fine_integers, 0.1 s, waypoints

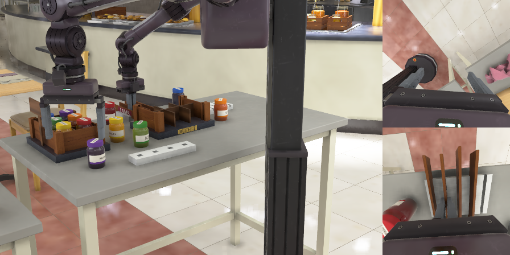R 478 -569 41, 0 0 -100, -74 -67 0, 5. L 401 422 244, 0 0 -100, 100 -2 0, 110. Base. Camera 45 1484 586, 8 -95 -29, -100 -8 -2
47757,-56948,4094,-28688,12723,-13,480,40077,42168,24410,-22417,-22001,25,11000,0,0,0

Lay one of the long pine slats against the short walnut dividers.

47757,-56948,10094,-28741,12595,9,0,40093,42120,24428,-22423,-22007,33,11000,-40,-8,3
